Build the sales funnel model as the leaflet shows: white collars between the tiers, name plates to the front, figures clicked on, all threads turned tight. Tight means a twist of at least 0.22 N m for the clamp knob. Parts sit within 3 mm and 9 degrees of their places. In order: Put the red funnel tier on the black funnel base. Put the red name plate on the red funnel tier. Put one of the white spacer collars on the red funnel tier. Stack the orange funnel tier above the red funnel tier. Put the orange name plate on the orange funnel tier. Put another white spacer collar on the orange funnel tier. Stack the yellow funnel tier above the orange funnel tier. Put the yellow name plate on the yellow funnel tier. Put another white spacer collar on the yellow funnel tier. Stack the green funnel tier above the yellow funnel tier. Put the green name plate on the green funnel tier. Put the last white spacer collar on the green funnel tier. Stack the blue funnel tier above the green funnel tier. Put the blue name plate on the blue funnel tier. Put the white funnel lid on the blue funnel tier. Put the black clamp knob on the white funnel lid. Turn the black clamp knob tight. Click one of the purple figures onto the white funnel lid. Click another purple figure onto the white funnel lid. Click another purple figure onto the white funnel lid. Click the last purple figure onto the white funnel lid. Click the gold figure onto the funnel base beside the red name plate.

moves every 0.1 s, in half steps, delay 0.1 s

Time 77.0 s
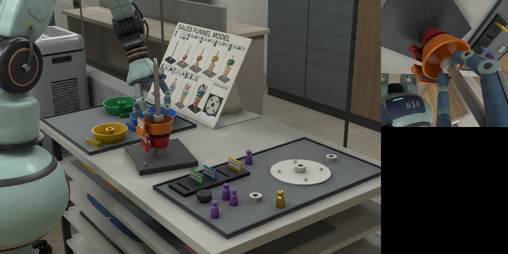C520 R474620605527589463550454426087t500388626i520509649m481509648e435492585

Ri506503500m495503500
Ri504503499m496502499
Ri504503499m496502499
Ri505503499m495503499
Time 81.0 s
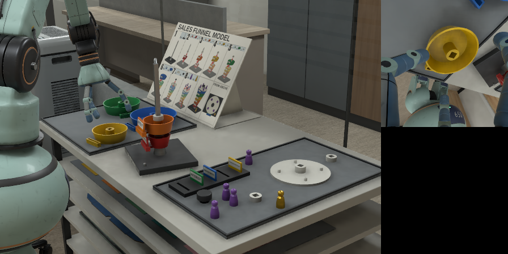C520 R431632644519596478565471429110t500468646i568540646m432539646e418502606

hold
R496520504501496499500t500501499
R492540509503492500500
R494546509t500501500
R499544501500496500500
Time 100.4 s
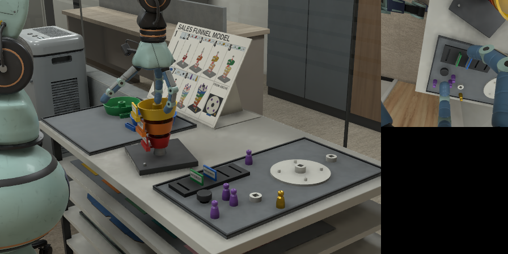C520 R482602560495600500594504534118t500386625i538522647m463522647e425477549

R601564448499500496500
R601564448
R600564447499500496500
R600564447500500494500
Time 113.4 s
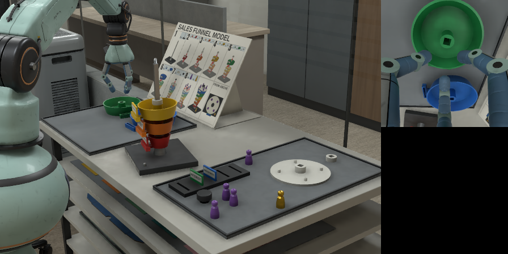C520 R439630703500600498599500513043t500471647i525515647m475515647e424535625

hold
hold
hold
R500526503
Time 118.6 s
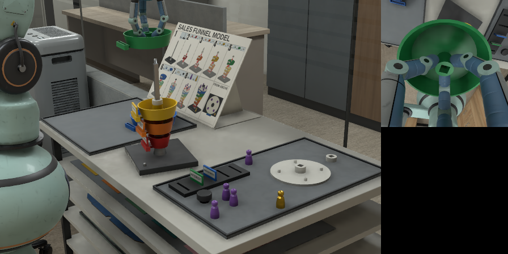C520 R473568610500600500523500403019t500483646i515509646m485509646e416475551

R515510459499516499500
R506504483499508499500
R503500497
hold
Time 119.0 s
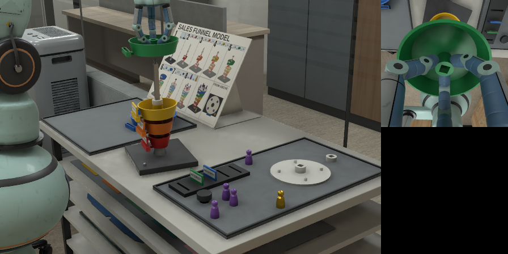C520 R476569602500600500513500401019t500483646i515509646m485509646e415474549

hold
hold
R500516500
R500532500499500501500
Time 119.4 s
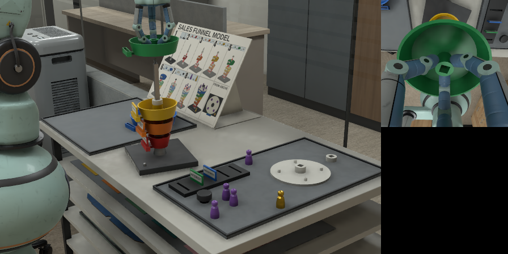C520 R476570602500600499513499401019t500483646i515509646m485509646e416475550

R501534499
R501526499
R499520499t500526484i468479472m534482473
R497514500
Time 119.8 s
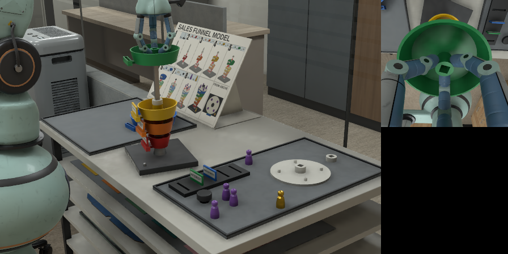C520 R476577602499600498513499401019t500483646i515509646m485509646e418475552

R500512500
R501510501
R500506500
hold
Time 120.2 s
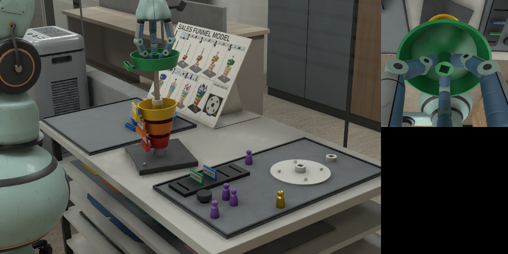C520 R476579602499600498513499401019t500483646i515509646m485509646e419475553

hold
R500524500
R500550500
R500570500
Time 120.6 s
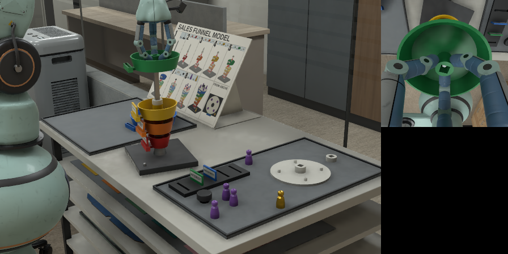C520 R476583602500600499513499401019t500483646i515509646m485509646e421476554

R500576500
R499568499501502499500
R499550499
R500532500
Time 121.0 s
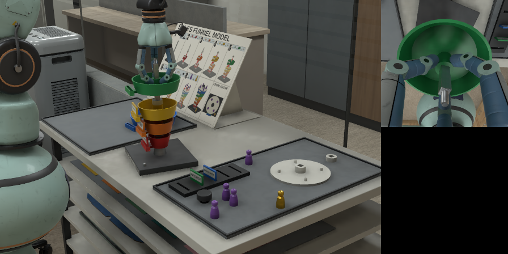C520 R476598602500600499512499401019t500483646i515509646m485509646e427479560

R500522500
hold
hold
hold
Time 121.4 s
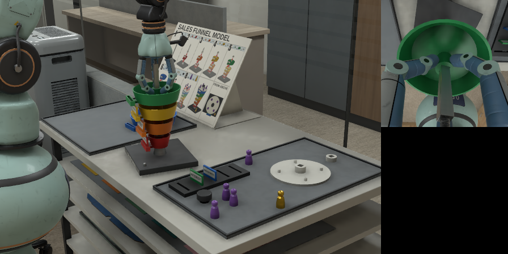C520 R476601602500600499512499401019t500483646i515508646m485509646e428479561

hold
R500502500t500514493i482488489m519490489
Rt500499500i499500500m501500500
Rt500498500i502501500m498501500
Rt500496500i503502500m497502500
Rt500490500i509505500m492505500
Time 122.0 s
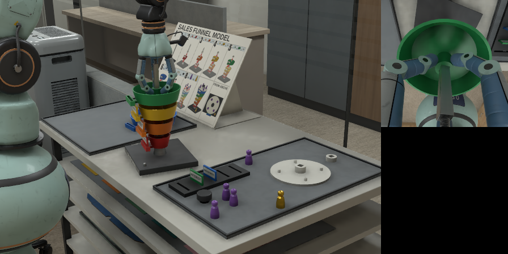C520 R476601602500600499512499401024t500480646i517510647m483510646e428479561

Rt500488500i510506500m490505500
Rt500493500i508504500m493504500
Ri503502500
hold
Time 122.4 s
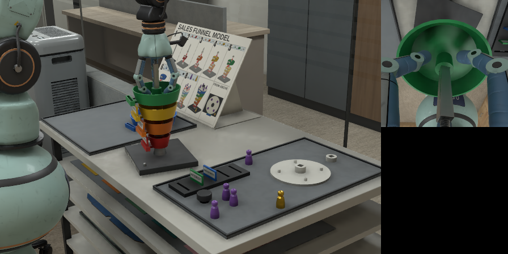C520 R476602602500600499512499401044t500470646i526515647m474515646e428479561

hold
R500476500t500487500i511507500m489506500
R500448500
R500418500
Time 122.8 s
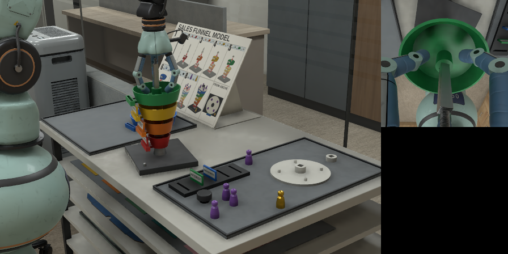C520 R476596602500600499512499401060t500461646i533519647m468519647e426478558

R500400497500496500500t500496500
R507392484499484501500m498501500
R515400465499470501500i501500500
R526430442499448501500
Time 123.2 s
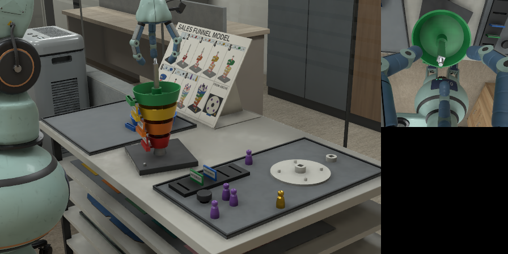C520 R478575598500600499523499403069t500457646i537522647m463521646e416475550

R532470425499428501500
R533526423499418501500
R529574433500418500500
R528600438500418500500
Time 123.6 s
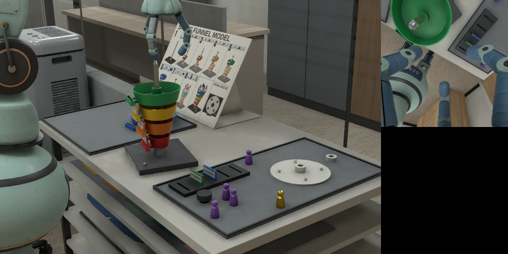C520 R484578583500600500572500431070t500457646i537521647m463521646e416474549

R526604439499418499500
R526604439499418499500
R526604439500418500500
R526608436500416500500
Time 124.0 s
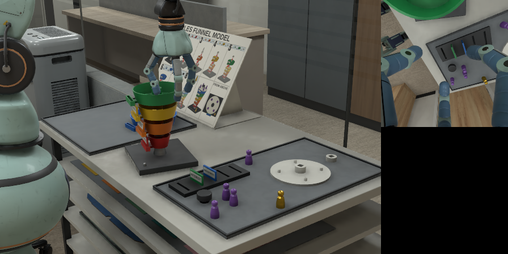C520 R490600570499600500599501485070t500457646i537521647m463521646e430478552

R526604439500420497500
R524600442500422497500
R522590449499430499500
R517572457499444499500
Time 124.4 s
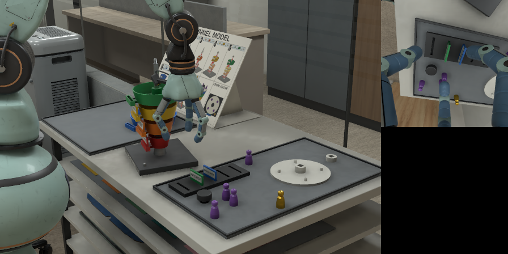C520 R495622558499600500591500541070t500457646i537521647m463521646e448486552

R513550470499460499500
R507528484499478499500
hold
hold
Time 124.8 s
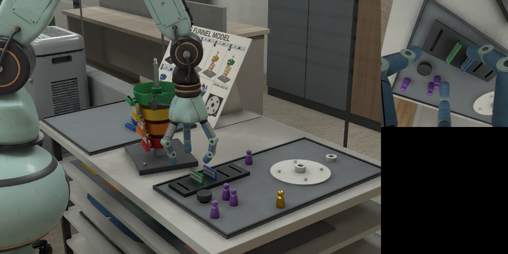C520 R497629554500600500582500558070t500457646i537521647m463521646e454490552

hold
R500516500
R499532501
R500546503501500499500
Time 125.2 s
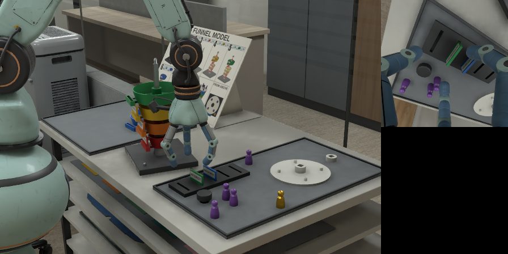C520 R497632554500600500582500557070t500457646i537521647m463521646e457492552

R500550503
R500544500
R500534500
R500518500
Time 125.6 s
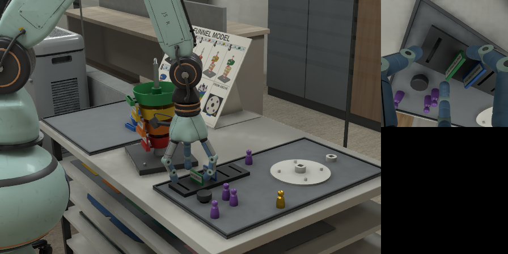C520 R497641554501600500582499558070t500457646i537521647m463521646e464498553

hold
R500500500
hold
Ri491495500m509495500
hold
Ri491495500
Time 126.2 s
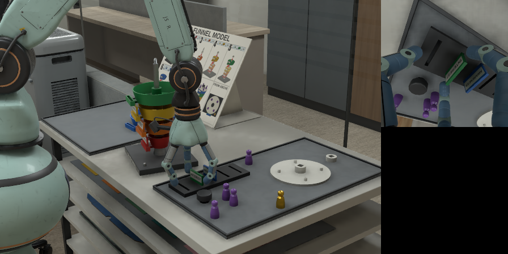C520 R497642554501600500582499557065t500457646i534520647m466519646e464499553

Ri493496500m508496500
Ri490495499m509496500
Ri489496498m510497499
Ri486497497m513497498
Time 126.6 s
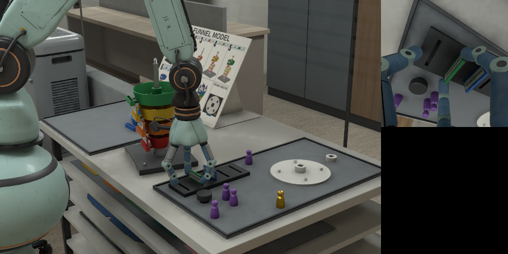C520 R497642554501600500582499557059t500457646i531516648m469516648e464499553

Ri484498496m515497496
Ri484499496m516499496
Ri483500496m517500496
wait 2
R500484500
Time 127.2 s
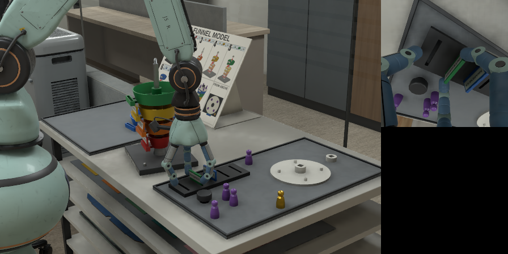C520 R497642554501600500582499557059t500457646i530516648m469517648e464499553

R499462501
R487436504500502500500
R473418510499502501500
R446412523499504501500
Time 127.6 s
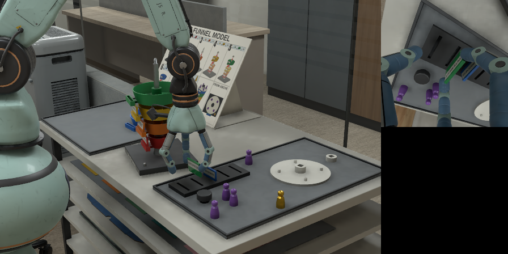C520 R494630555501600500582499557059t500457646i530517648m469517648e453490552

R422416533500506503500
R410418537499506504500
R407418537499508504500
R407416540499508504500
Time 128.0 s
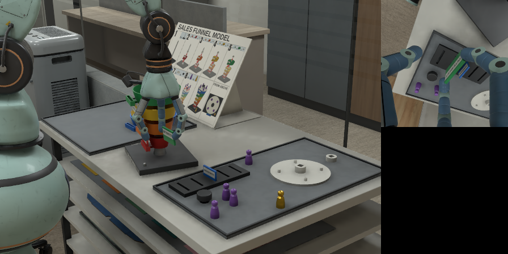C520 R476611563500600499585501553059t500457646i530517648m469517648e428477551

R410416543500508506500
R417422556499512507500
R428434575499516507500
R451458595499518507500
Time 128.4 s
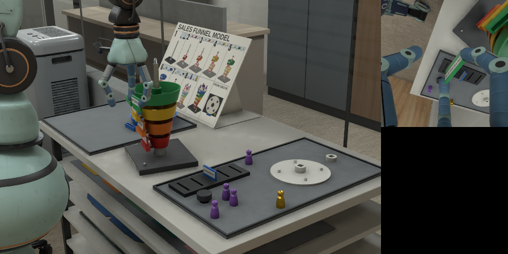C520 R458595575497600498589503545059t500457646i530517648m469517648e405473543

R475484605499520507500
R489498593499518507500
R496504569500514506500
R497504537
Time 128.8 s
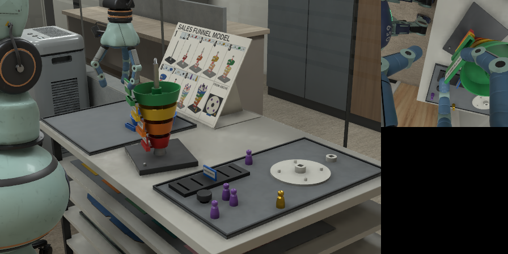C520 R454593593493600496594508533059t500457646i530517648m469517648e412474547

hold
hold
hold
R503512500503500500500
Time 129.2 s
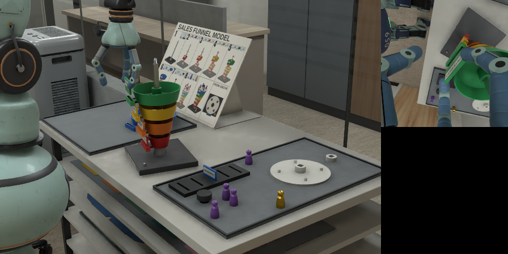C520 R454593595493600497594508532059t500457646i530517648m469517648e413474548

R504522501503502497500
R503522500
R503516500501500499500
R500512500
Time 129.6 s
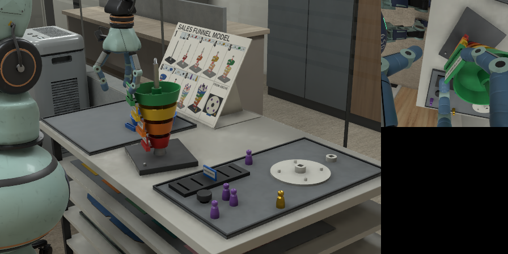C520 R455597595494600499595506532059t500457646i530517648m469517648e415474550

R500510500
R500512500
R500512500
R500508500
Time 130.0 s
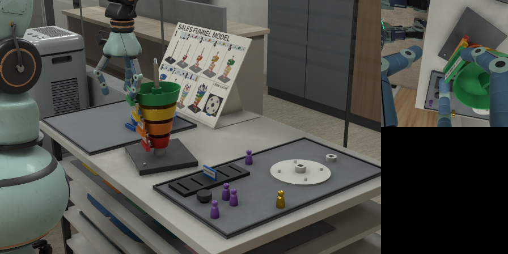C520 R455600595494600499595506532059t500457646i530517648m469517648e417475552

hold
hold
hold
Rt500494501i494500499m506501499
Rt500483500i510506500m490506500
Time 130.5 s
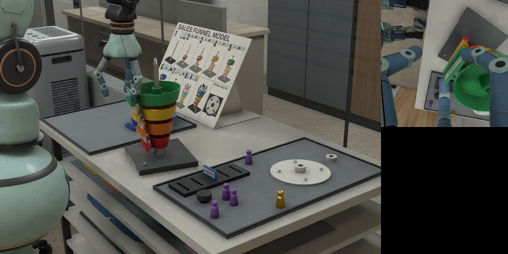C520 R455600595494600499595506532059t500457646i530517648m469517648e417475552

Rt500486500
Rt500480498i510506500m490505500
Rt500481496i505503499m495502499
Rt500481496i500500499m500500499
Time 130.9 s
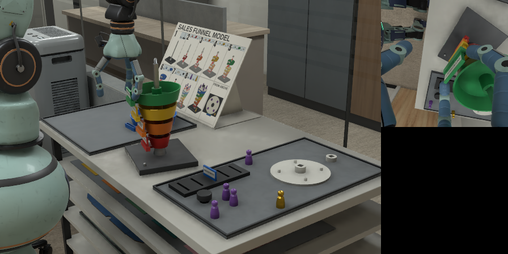C520 R455600595494600499595506532087t500437646i539523648m460523648e417475552

Rt500481494i498499499m503499499
Rt500486496
Rt500489497i498499500
Rt500493498
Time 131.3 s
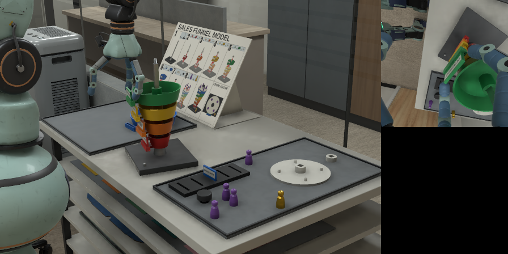C520 R455600595494600499595506532100t500415640i538522647m462522647e417475552

Rt500494498
Rt500494498
R499496499t500491497
R484482490500502500500t500492497
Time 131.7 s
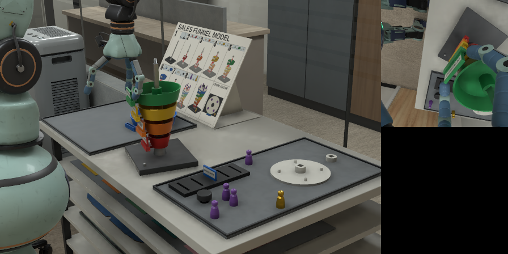C520 R455600595494600499595506532104t500407638i537521647m462522647e416475551

R477466478501510499500t500492496
R510448456503530494500t500492496
R552436439504548493500t500492496
R580432430504558493500t500493496
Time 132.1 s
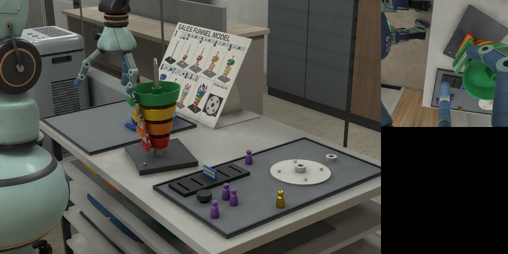C520 R455591588497600501598503517111t500397633i537521647m462522647e406473542

R589434430506564491500t500493495
R600444436507568490500t500492494
R611460444508572491500t500493494
R621486460511576494500t500495496
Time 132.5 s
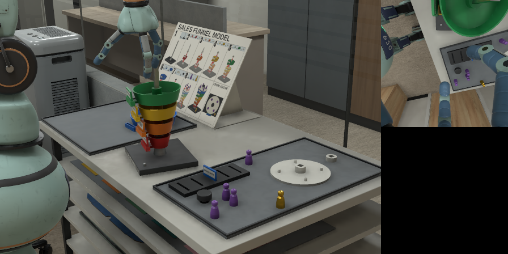C520 R475578574504600507595498470117t500387626i537521647m462522647e403473544

R627512477514576494500t500499498
R626538495514572494500
R623554509514568494500t500500499
R618564518516564496500t500497497
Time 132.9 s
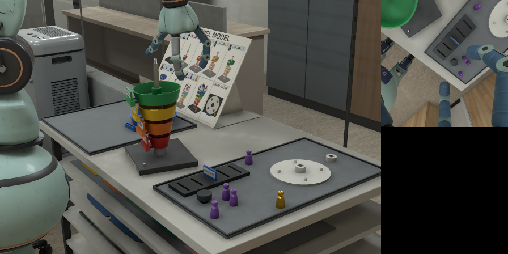C520 R502582571512598513565502424117t500388627i537521647m462522647e424476549

R615568520517562497500
R615570520518562498500
R616570522521562498500
R615570523521560498500
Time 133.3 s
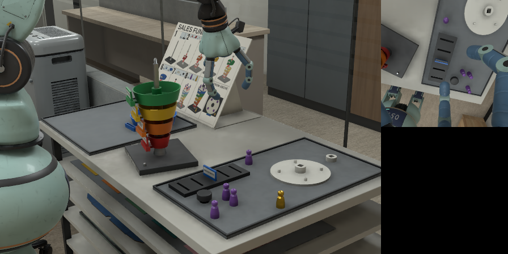C520 R527596575519596518525513404120t500383623i537521647m462522647e448486553

R616572522523560500500
R616570522524560501500
R616570522524560501500
R613570522525558503500
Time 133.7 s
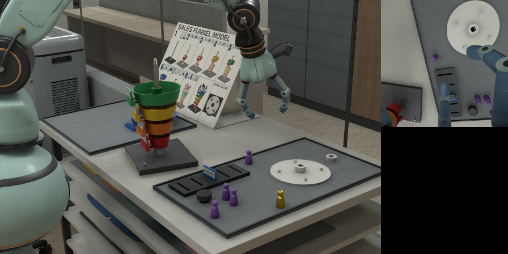C520 R552611580526594523481529406120t500383622i537521647m462522647e468503555

R613572522528558503500
R610570522528556503500
R603564521525550503500
R581550518521540501500
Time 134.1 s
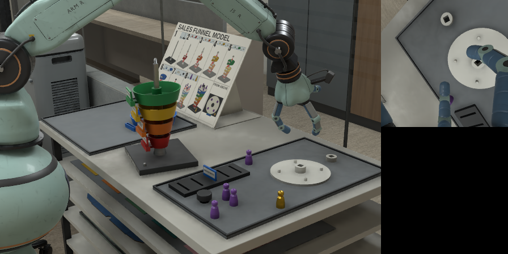C520 R575625584533590528444543429120t500383622i537521647m462522647e483525556

R555536512516528501500
R530520507508516500500
R511510503504506499500
hold
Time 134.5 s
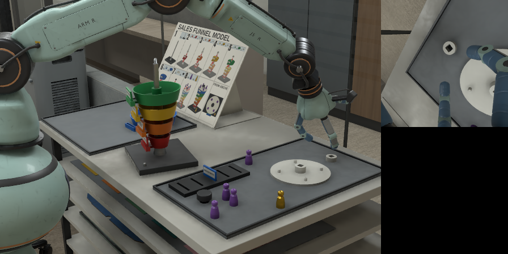C520 R586631586537588530432548444120t500383622i537521647m462522647e487534556

hold
hold
hold
R501500501
hold
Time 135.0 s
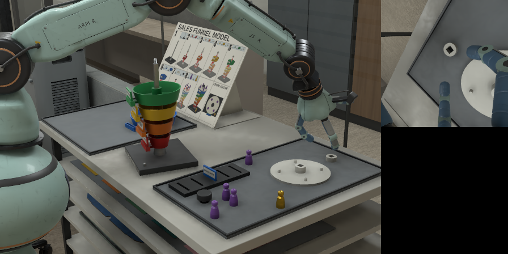C520 R586631586537587531432548445120t500383622i537521647m462522647e487534556

R500500503
hold
hold
hold
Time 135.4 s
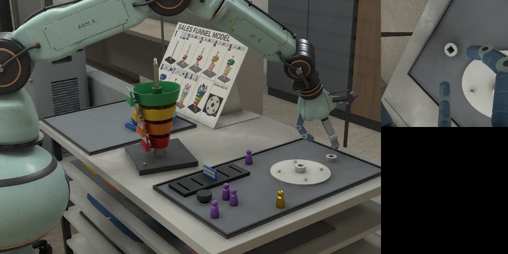C520 R586631587537587531432548445120t500383622i537521647m462522647e487534556

Rt500503503i489494499m512493499
Rt500499500
hold
Rm504497500
Rt500501500i498499500
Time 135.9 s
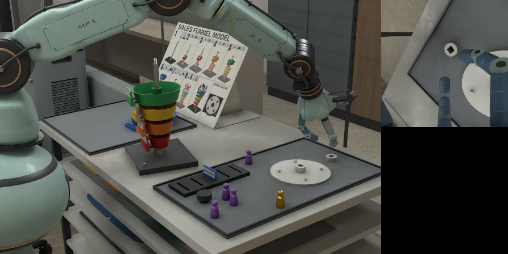C520 R586631587537587531432548445104t500383622i527516646m473516646e487534556

Rt500500501
Rt500499499
hold
Rt500501500
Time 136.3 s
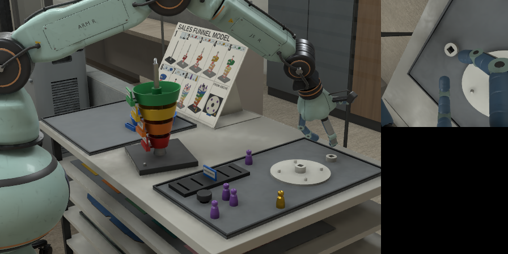C520 R586631587537587531432548445103t500383622i526515646m474515647e487534556

Rt500501500
Rt500499500
hold
R503502500t500497498
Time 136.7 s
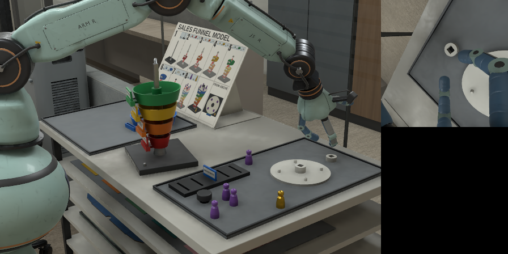C520 R586631587537587531432548445102t500384623i526515646m474515647e487534556

R513512507t500498498
R523526514t500500499
R528542520t500500499
R527552518t500500499
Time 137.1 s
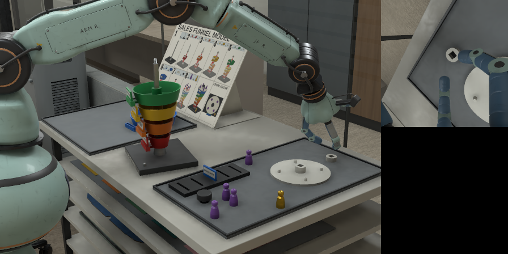C520 R590636589537588531432548444101t500386625i526515646m474515647e490543557

R516548510t500497498
R506538503t500497498
R501520501t500497498
R500508500t500498498
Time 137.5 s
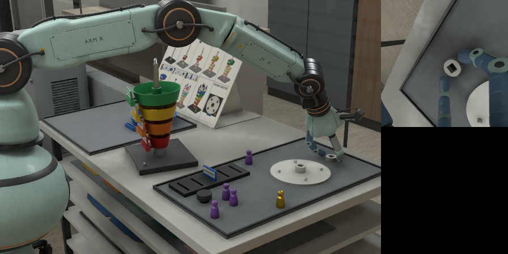C520 R592645591537588531432548444102t500384624i526515646m474515647e492552558

Rt500499498
Rt500499499
Rt500499499
Rt500498497
Rt500499499i496497501m504498501
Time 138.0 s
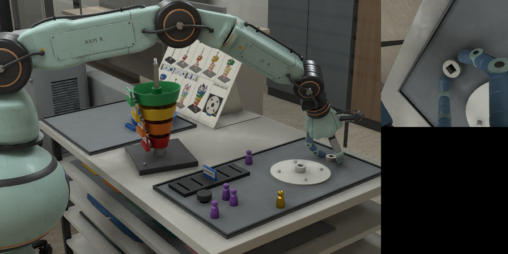C520 R592645591537587531432548445103t500382622i526515646m474515647e492551558

hold
Rt500499499i496497501m504498501
Rt500500501i496498501m505497501
Ri495497500m505497500
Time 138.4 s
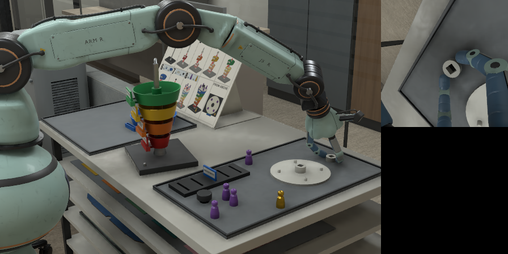C520 R592645591537587531432548445098t500382621i522513647m477513648e492551558

Ri494497500m506496500
Ri494497499m507496498
Ri493497499m508497498
Ri491498498
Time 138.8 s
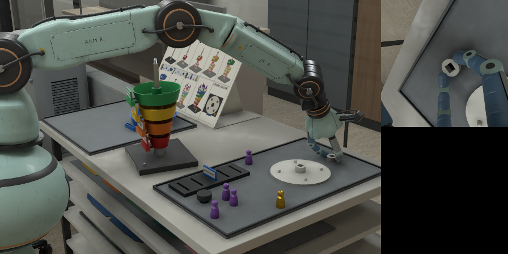C520 R592645591537587531432548445093t500382622i520510648m480510649e492551558

Rt500499499m507499498
hold
Ri492499498
hold
